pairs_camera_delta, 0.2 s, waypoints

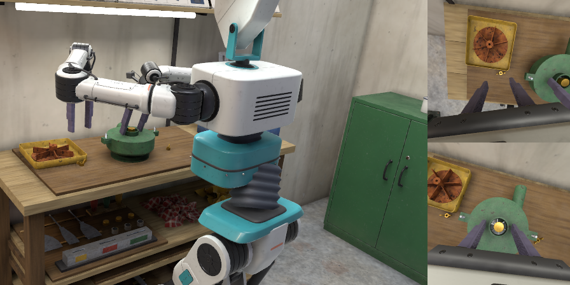R -316 -50 1748, -36 77 53, 67 -18 72, 72. L -468 -56 1584, -12 93 35, 57 -22 79, 62. Base. Camera 708, 12 -93 -34

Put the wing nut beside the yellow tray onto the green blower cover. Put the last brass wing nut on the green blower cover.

R: position x=+4 y=-14 z=-6 rotation rx=+0.0 ry=+0.0 rz=+0.1 | L: position x=+0 y=+0 z=+0 | base forward=+0 left=+0 turn_left=+0.0
